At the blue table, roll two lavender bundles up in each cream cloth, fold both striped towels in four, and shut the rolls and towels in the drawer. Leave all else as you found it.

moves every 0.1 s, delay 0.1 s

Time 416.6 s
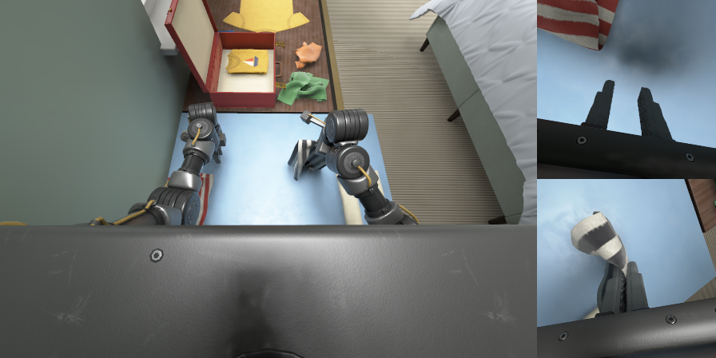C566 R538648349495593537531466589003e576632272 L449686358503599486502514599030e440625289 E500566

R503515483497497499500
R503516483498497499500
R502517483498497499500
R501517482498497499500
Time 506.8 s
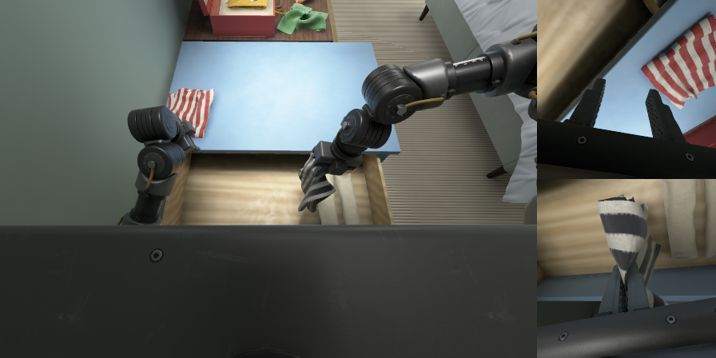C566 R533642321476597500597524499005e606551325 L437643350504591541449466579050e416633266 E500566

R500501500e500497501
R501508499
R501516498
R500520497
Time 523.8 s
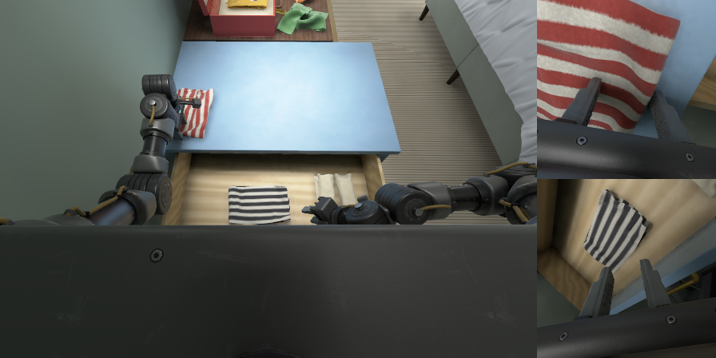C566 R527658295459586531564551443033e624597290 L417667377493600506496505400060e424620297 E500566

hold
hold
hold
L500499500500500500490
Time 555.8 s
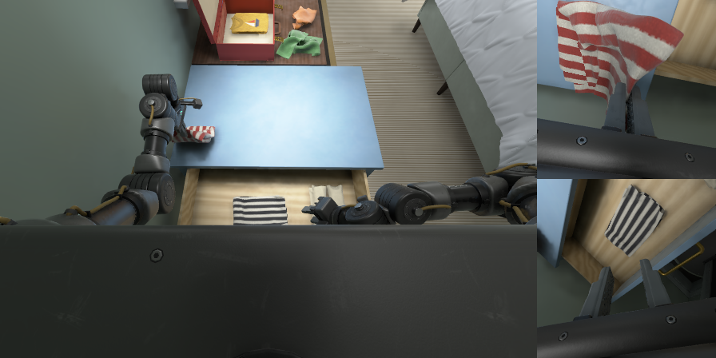C566 R527658294459586531564551443033e624597289 L419668374496600499496499400005e425620297 E500566

hold
hold
L504498490502500499500
L509495478503499499500
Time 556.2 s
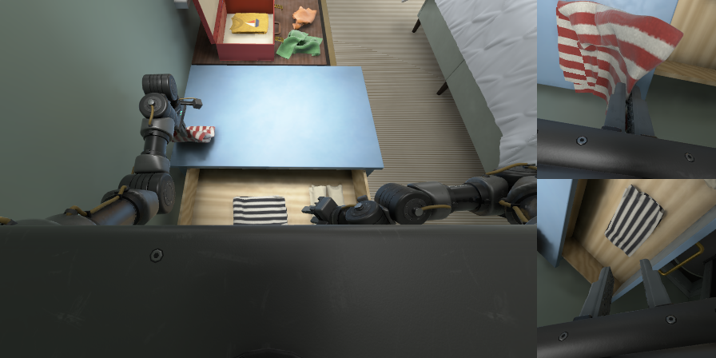C566 R527658294459586531564551443033e624597289 L419667373497600500496500400005e426621295 E500566

L512494471504499498500
L511494472504498498500
L510495473504498498500
L511496475503499499500
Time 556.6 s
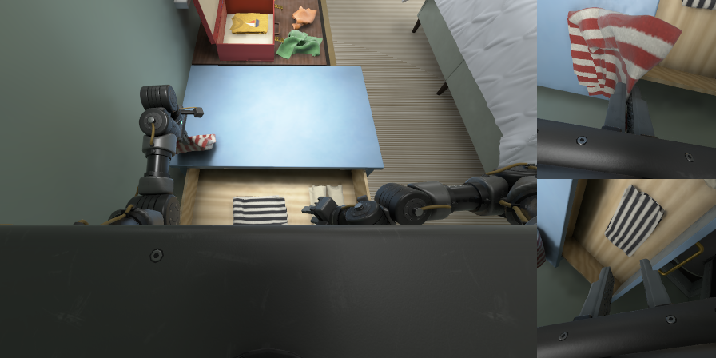C566 R527658295459586531564551443033e623597290 L423665363499600505498505400005e428627286 E500566

L511498476503500499500
L511499477503500499500
L510499478503500500500
L510499479503500500500
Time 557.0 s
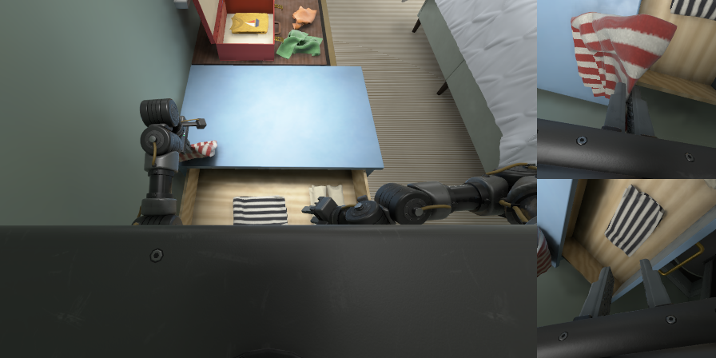C566 R527658295459586531564551443033e624597289 L428664353500599510499510401005e430632275 E500566

L509500480503500500500
L509501480
L507503480502500500500
L505503480502500500500
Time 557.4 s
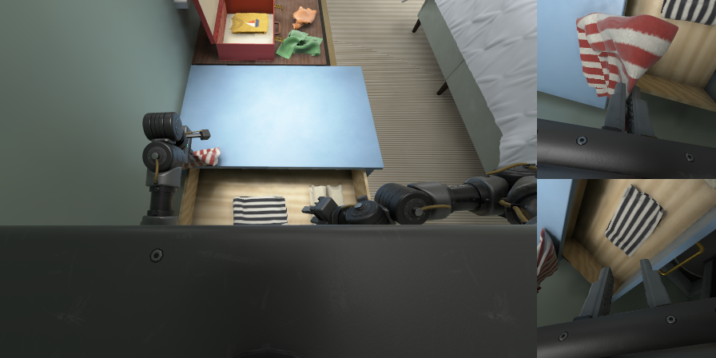C566 R527658295459586531564551443033e624597289 L432665344500599514499514401005e430636262 E500566

L503503480502500500500
L502503480
L502504480501500500500
L502504481501500500500
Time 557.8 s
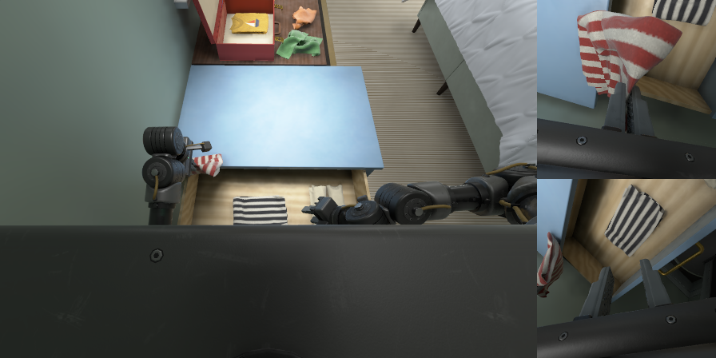C566 R527658295459586531564551443033e624597290 L433666337500599516499516401005e430637256 E500566

L502503487
L501501495
hold
hold
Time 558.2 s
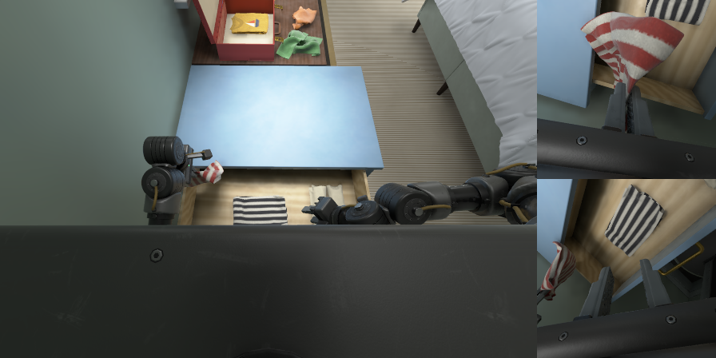C566 R527658295459586531564551443033e624597290 L433667332500598517499517402005e429638249 E500566

hold
hold
hold
hold
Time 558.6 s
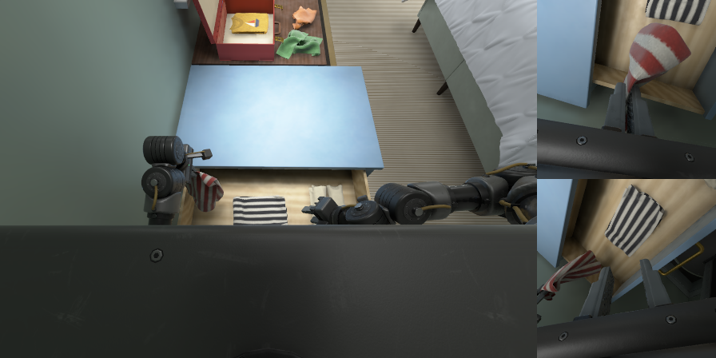C566 R527658295459586531564551443033e624597289 L433667332500598517499517402005e429638249 E500566

hold
hold
hold
hold
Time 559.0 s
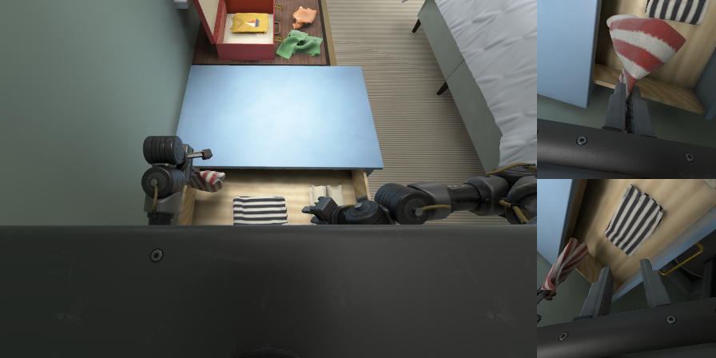C566 R527658295459586531564551443033e624597289 L433667332500598517499517402005e429638249 E500566

hold
hold
hold
hold
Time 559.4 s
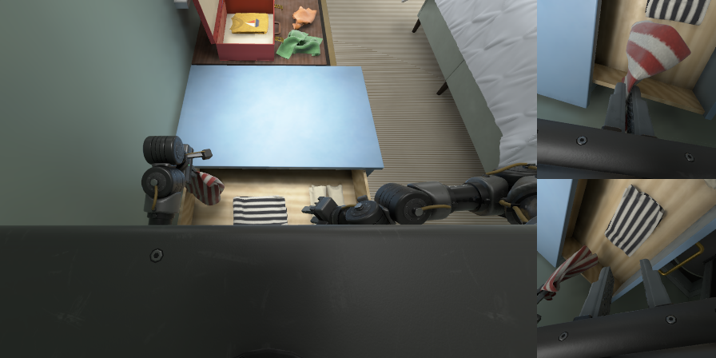C566 R527658295459586531564551443033e624597289 L433667333500598517499517402005e429638250 E500566

hold
hold
hold
hold
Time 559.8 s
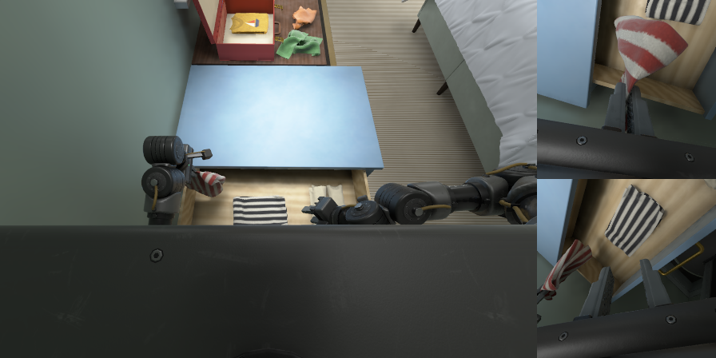C566 R527658295459586531564551443033e624597289 L433667333500598517499517402005e429638250 E500566

hold
hold
hold
hold
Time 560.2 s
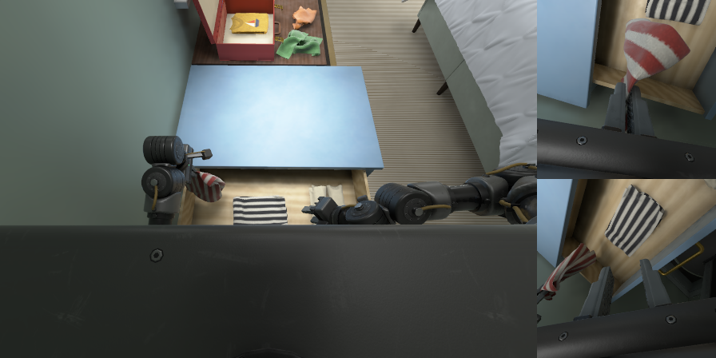C566 R527658295459586531564551443033e624597289 L433667332500598517499517402005e429638249 E500566

hold
hold
hold
hold
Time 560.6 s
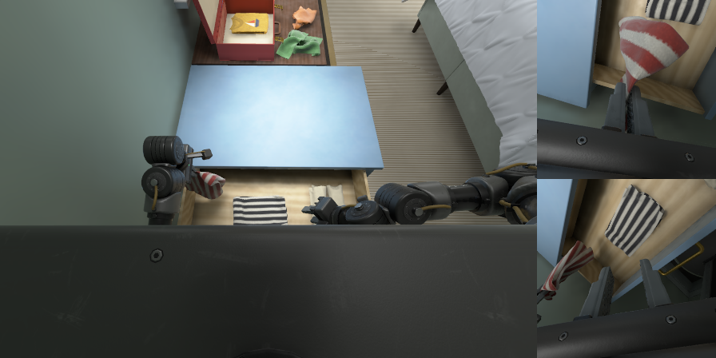C566 R527658295459586531564551443033e624597289 L433667332500598517499517402005e429638249 E500566

hold
hold
hold
hold
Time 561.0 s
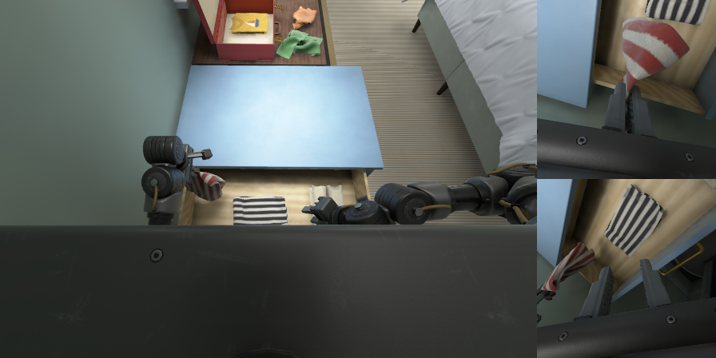C566 R527658295459586531564551443033e624597289 L433667332500598517499517402005e429638249 E500566

hold
hold
hold
hold
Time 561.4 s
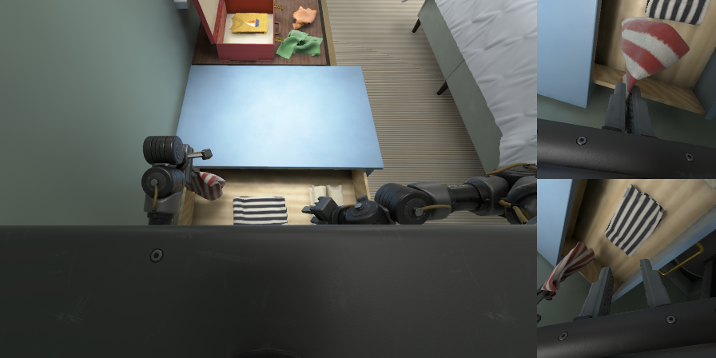C566 R527658295459586531564551443033e624597289 L433667332500598517499517402005e429638249 E500566

hold
hold
hold
hold
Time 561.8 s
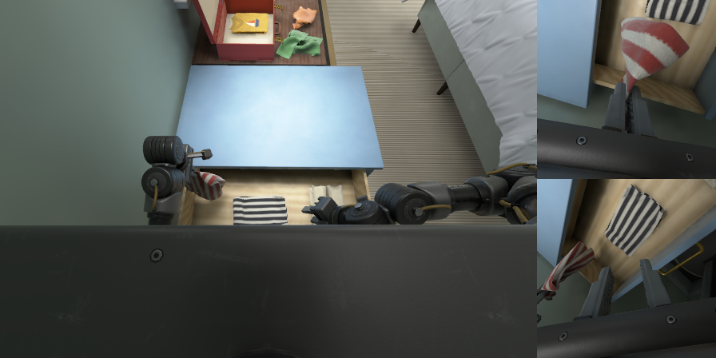C566 R527658295459586531564551443033e624597289 L433667332500598517499517402005e429638249 E500566

hold
hold
hold
hold
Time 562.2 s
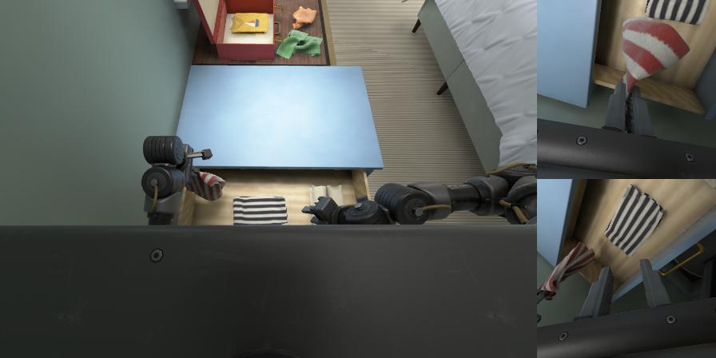C566 R527658295459586531564551443033e624597289 L433667332500598517499517402005e429638249 E500566

hold
hold
hold
hold
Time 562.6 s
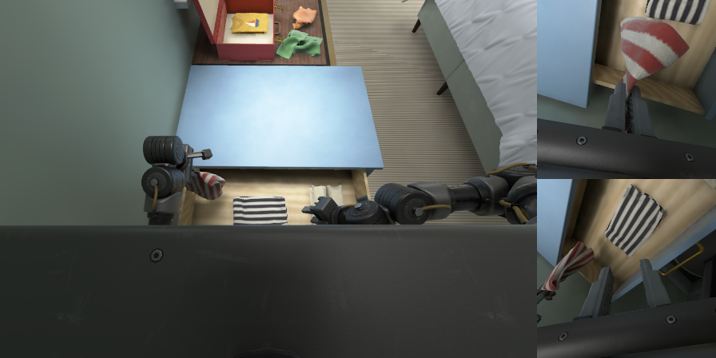C566 R527658295459586531564551443033e624597289 L433667332500598517499517402005e429638249 E500566

hold
L503506503
L506512507499500500500
L507515509498500500500
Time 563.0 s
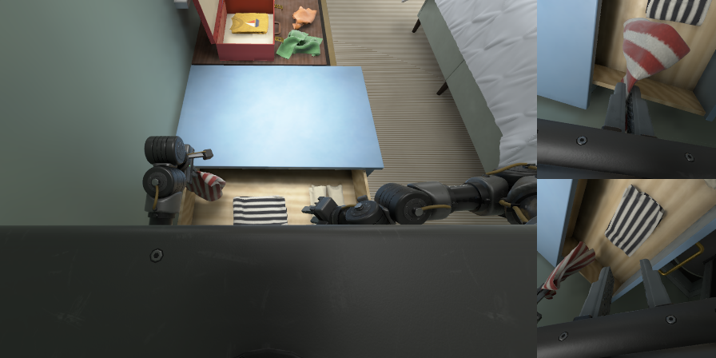C566 R527658295459586531564551443033e624597290 L434668333500599517499517401005e429638250 E500566

L507515510497499500500
L507515510
L508515509498500500500
L508515508498500500500
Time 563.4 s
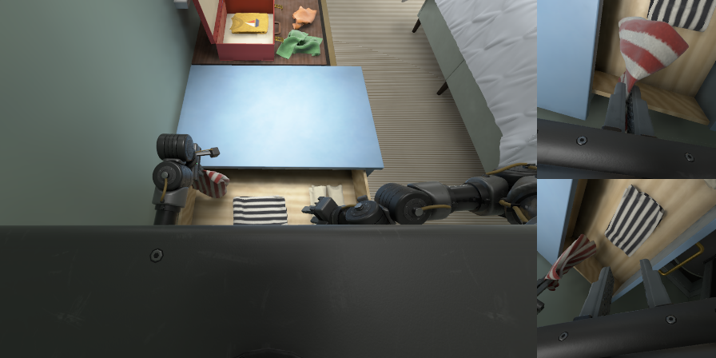C566 R527658295459586531564551443033e624597289 L437675337500599514499514401005e430637254 E500566

L507514508497500500500
L503515506
L501516502
L499516500499500500500
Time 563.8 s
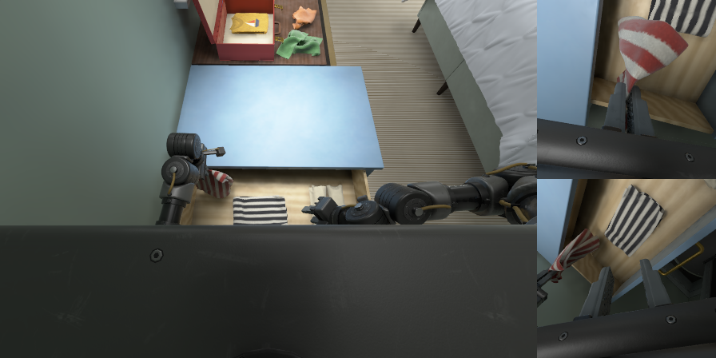C566 R527658294459586531564551443033e623597289 L439682340500599510499510401005e431637257 E500566

L498515499
L496513498499500500500
L494511495
L493511494499500500500
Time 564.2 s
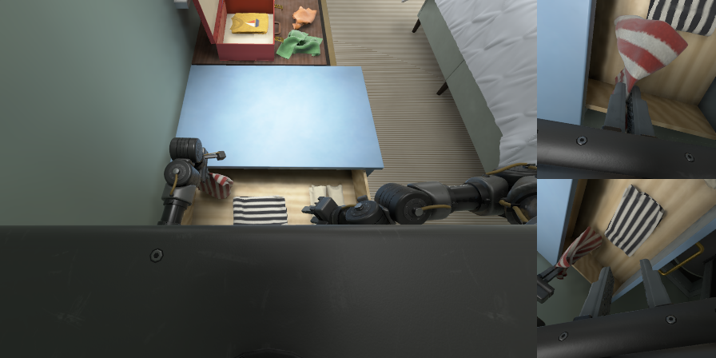C566 R527658295459586531564551443033e624597289 L438687340500600509499509400005e432637258 E500566

L492511493
L492510493499500500500
L492510493499500500500
L493510495499500500500
